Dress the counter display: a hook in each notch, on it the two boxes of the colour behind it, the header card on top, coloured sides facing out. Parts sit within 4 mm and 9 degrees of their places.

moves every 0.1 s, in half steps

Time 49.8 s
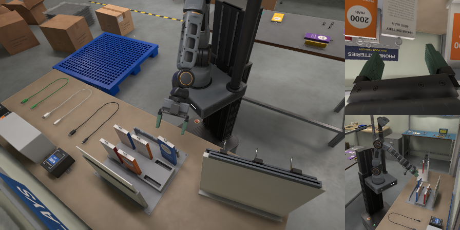C550 R484642352473567430596522483086e519558451

R490494486526426523500
R488498487526426523500
R488500487524424524500
R488502489524424524500
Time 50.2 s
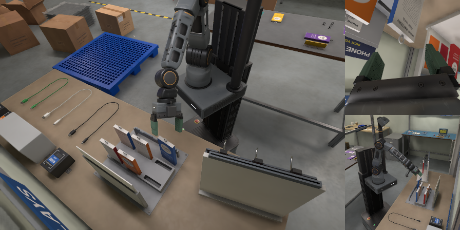C550 R481642350498577436584536540086e515559448

R488504489524424522500
R490506488523422520500
R491510490520422519500
R493512492520422517500
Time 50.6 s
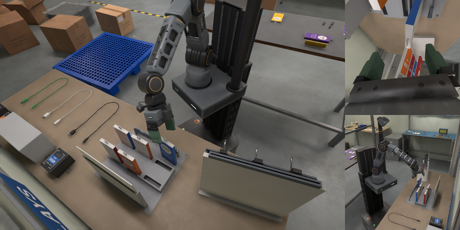C550 R479643348517587454542536583086e509562439

R495512491521422514500
R495514491523420512500
R497516490523422512500
R498516492522422510500
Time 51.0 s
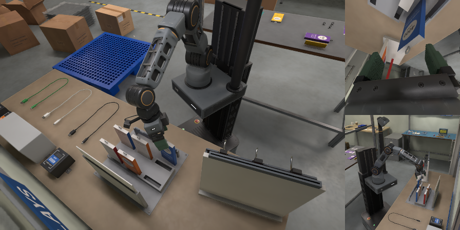C550 R478646346527594479492524597086e503569426

R496514495523422507500
R496516495526422504500
R494516494528426502500
R496514493525436499500
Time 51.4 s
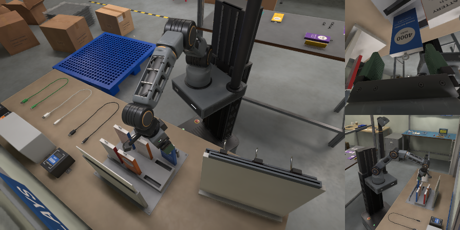C550 R477649345525595516435504576086e499580413

R497508497516456499500
R498504501510474499500
hold
hold
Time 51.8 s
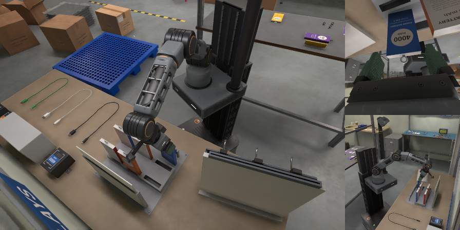C550 R476650345522594527423500564086e499586407

hold
hold
R506506505
R509514510
R507522510
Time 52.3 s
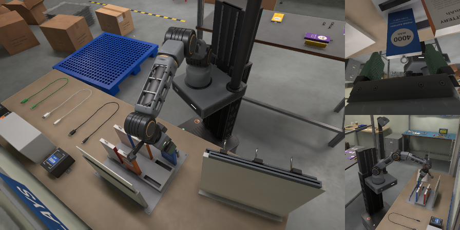C550 R477651345522594526423500564086e499585408

R504528507
R501528504
R503522501500500500497
R500512500500500500496
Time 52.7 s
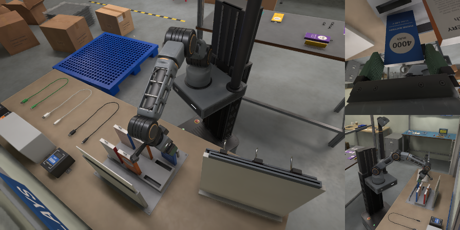C550 R478657347522594526423500564086e499586408

hold
hold
R500500500500500500497
hold
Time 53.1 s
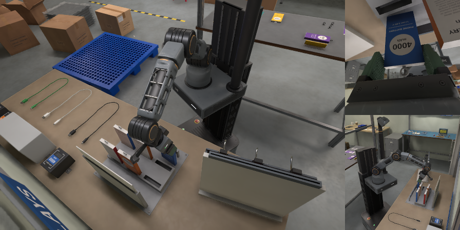C550 R478658346522594526423500564079e499586408

R500500500500500500497
hold
R501498502
R500486500
R500470500
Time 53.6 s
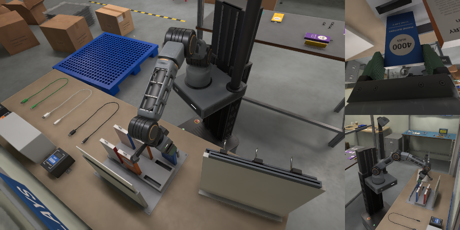C550 R478658347522594526423500564077e499586408

R500452500
R502442499500502500500
R513438500502512506500
R530440501504524513500
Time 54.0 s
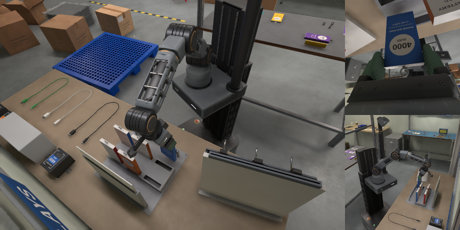C550 R479646346522594526426499567077e501583410

R552444500505540524500
R571452501503554530500
R580458500500560534500
R580460500497562532500
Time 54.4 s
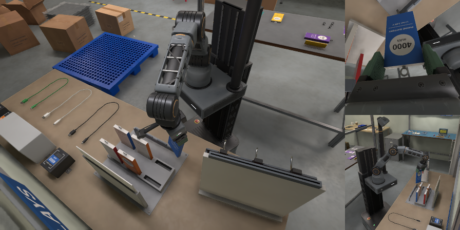C550 R493635346511597522456485588077e510574416

R580464502494562529500
R582466502491564526500
R585468503489564524500
R585474503486562521500
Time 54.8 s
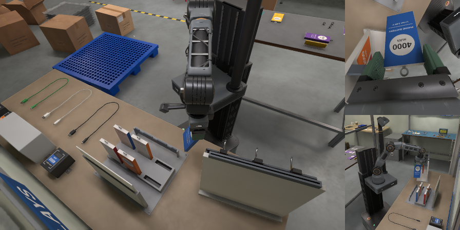C550 R510628347499599514504486599077e519568423

R587480504483560518500
R587484502482560516500
R589488497481562512500
R589494491480562508500
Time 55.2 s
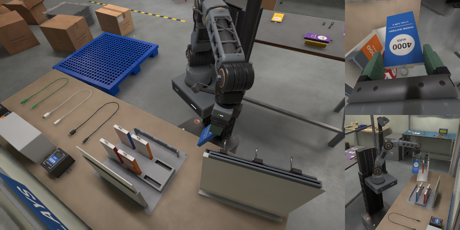C550 R529625347490599503547502588077e526565429

R588498487479562507500
R586502482476562503500
R588506475475564499500
R587510471474564496500
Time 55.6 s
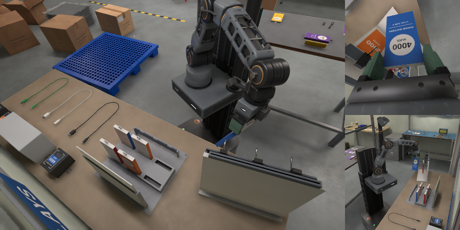C550 R548625343486599492581516556077e533566428

R587512469475564493500
R586514467474566489500
R587516463472566486500
R583518464474566483500
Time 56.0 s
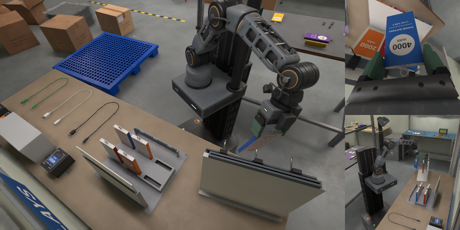C550 R567628335486597479598516509077e540571423

R575518466476560482500
R566516469478552482500
R547510477483538486500
R527506485491524490500
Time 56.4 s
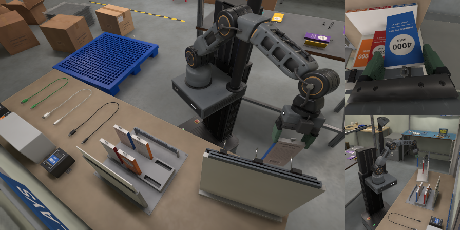C550 R581632329487594469595503470077e547576419

R511502495496512495500
hold
R500498500
hold
R497500499
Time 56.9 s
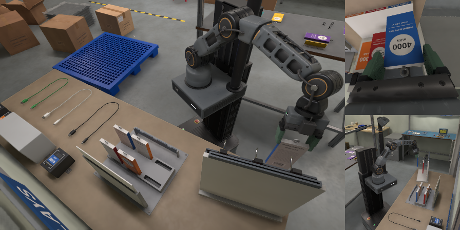C550 R582632328488594469594501465077e548577418

R494506494
R491512484497500499500
R488518476
R488522474
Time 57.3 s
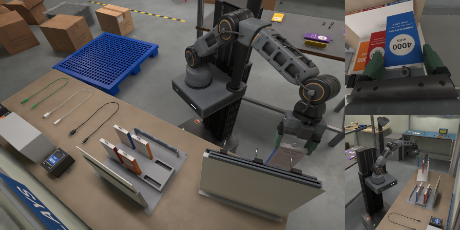C550 R581635325488594468594500465077e548579416

R488522474
R488518476
R490512482
R493508485
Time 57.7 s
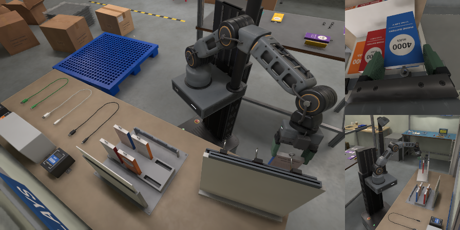C550 R578639320488594468594500465077e548582412

R495506485
R495506483
R492504480
R490502476
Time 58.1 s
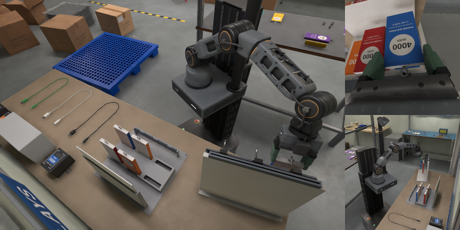C550 R577640317488594468594500465077e548585409

R489502472
R489504472
R490504476497500499500
R493504483
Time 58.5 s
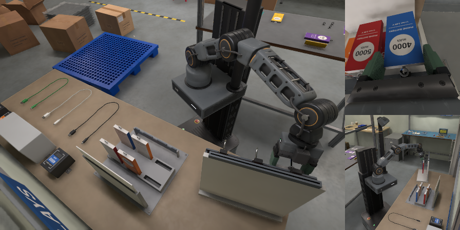C550 R575641310489594467594499465077e548590405

hold
hold
hold
R500498500
R500500500500500500509
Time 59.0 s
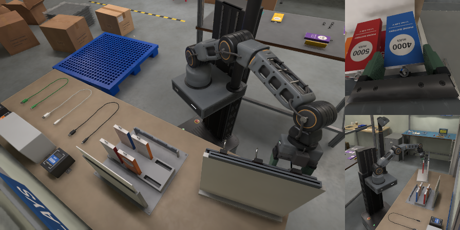C550 R574642309489594467594499465077e548591404

R500500500
hold
hold
hold
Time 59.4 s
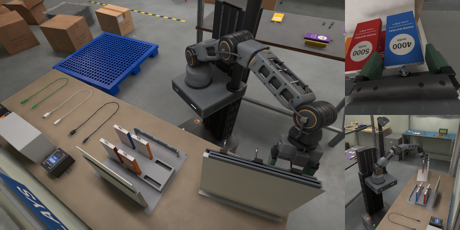C550 R574642309489594467594499465086e548591404

hold
R501500502
R505498515
R509496531
R517492547
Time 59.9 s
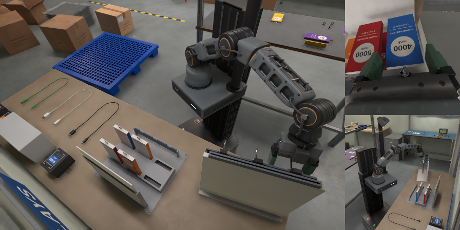C550 R576641312489594467594499465086e548588407

R518490557
R507488563
R488490562502498499500
R453498552501494497500
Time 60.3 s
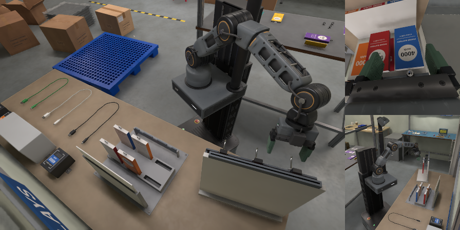C550 R577639325489594467594499466086e546578416

R420506539499492496500
R399508531496494495500
R394510531492496494500
R394510531490496495500
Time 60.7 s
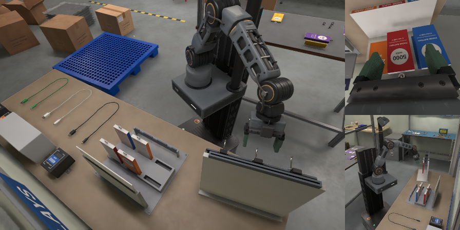C550 R558641332494593463595494470086e535567427

R392510531490498495500
R394510529489502497500
R394510529485504498500
R392510529484504501500
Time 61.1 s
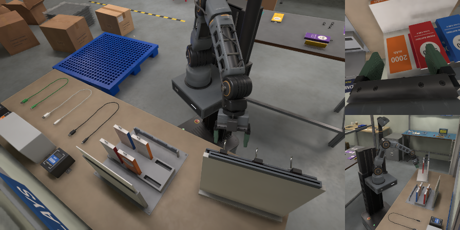C550 R538643338497590456595489471086e526562437

R392510529484506503500
R394510529482508503500
R392508529481510506500
R390508530481512508500
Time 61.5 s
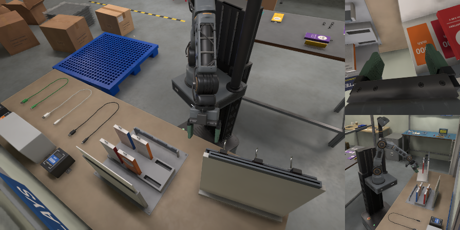C550 R515645344493583444594487469086e521559445

R391510527482512510500
R389510526483514512500
R387508529483514512500
R384508530484516515500
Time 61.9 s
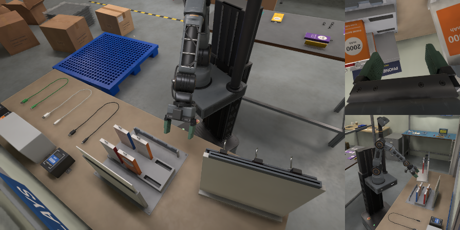C550 R489648351480573434591489461086e518559448

R378508532484516517500
R380508531486518521500
R390506530488518521500
R415504522491514518500
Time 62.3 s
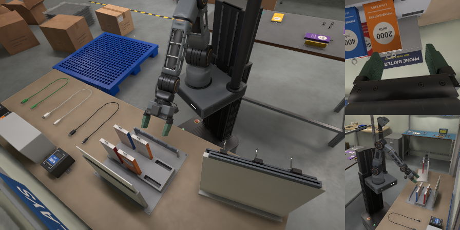C550 R468649357465563431588496452086e513560446

R444504515495508512500
R473502506498504507500
hold
hold
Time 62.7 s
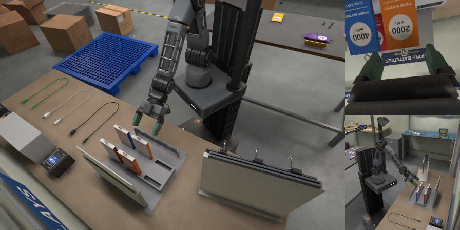C550 R457650360457558431585501448086e510560445

hold
hold
R498506492499502498500
R493514485499506498500
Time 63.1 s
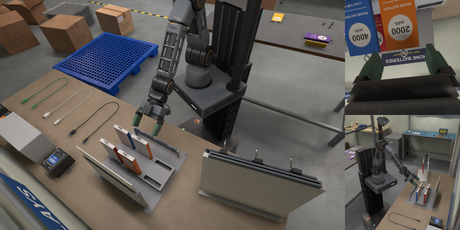C550 R457650360457558431585500447086e510560444

R487520479498508501500
R484522476498506501500
R483518472498504501500
R483514474500502500500
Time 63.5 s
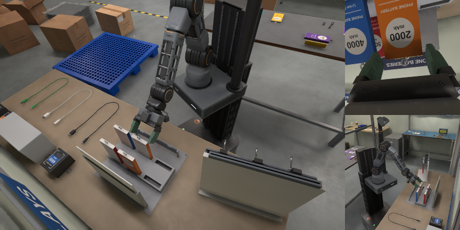C550 R454655354453557432582500443086e507563437

R485508478
R488506483
R493504492
hold
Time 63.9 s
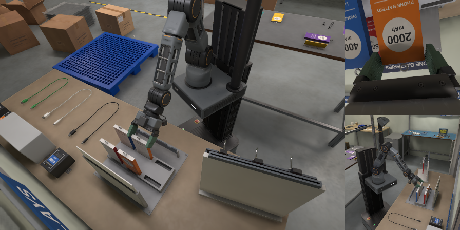C550 R452656351454557432582500443086e505565434

hold
R500500500500500500497
R500500500500500500496
hold
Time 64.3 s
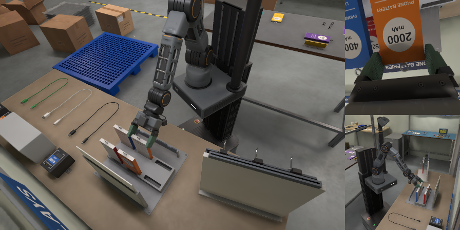C550 R452656351453557432582500443082e505565434

hold
R500500500500500500497
hold
R500500500500500500497
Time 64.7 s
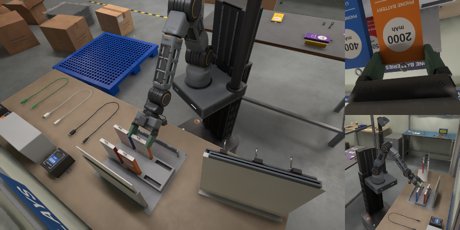C550 R452656351453557432582500443078e505565434

hold
R500498500
R500486500
R500472500
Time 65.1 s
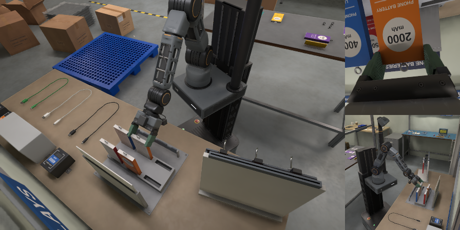C550 R452654351453557432582500443078e505565434

R500456500
R500448500
R504444499
R510448499
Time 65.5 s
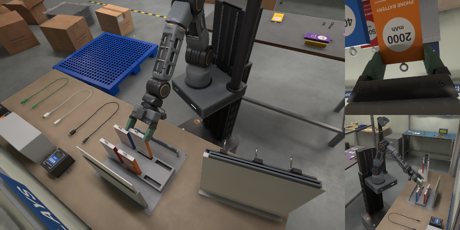C550 R452644351454557432582500443078e508562440

R527460500500498500500
R546474500500496500500
R565478501500494500500
R578476501500494500500
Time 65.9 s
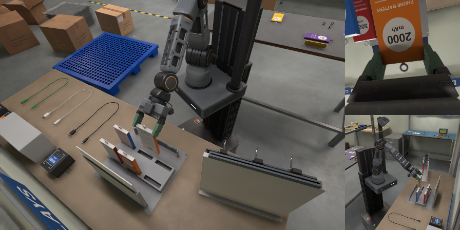C550 R461638351456557431584500446078e514559446

R589476502500494500500
R593476503501492502500
R599478503500492500500
R604482503500492500500
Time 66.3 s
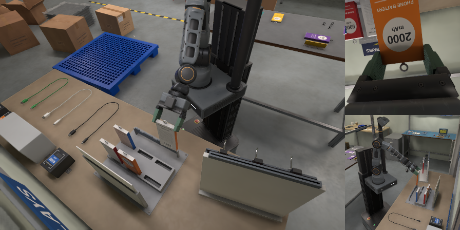C550 R484633351460557428587499451078e520558454

R608488504500490500500
R607494502500490500500
R606500498500490500500
R605506493500490500500
